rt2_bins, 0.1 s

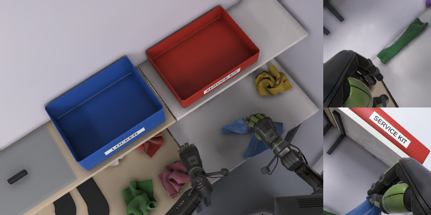R 458 -155 243, 82 6 -57, 57 4 82, 0, tips 14 42 124, 22 49 125, 5 51 127, -13 47 122, -28 49 109. L 510 76 101, 35 -10 -93, -89 26 -37, 26, tips 15 -27 124, 21 -67 126, 4 -68 125, -13 -68 121, -27 -70 110. Base. Camera 51 321 1932, 36 -13 -92, -55 -83 -10

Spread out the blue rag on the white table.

0 128 128 128 128 128 128 255 128 128 128 128 128 128 128 128 128 128 128 128 128 128 128 117 122 125 125 121 120 159 128 128 128 128 128 128 128 128 128 128 128 128 128 127 127 128 128 128
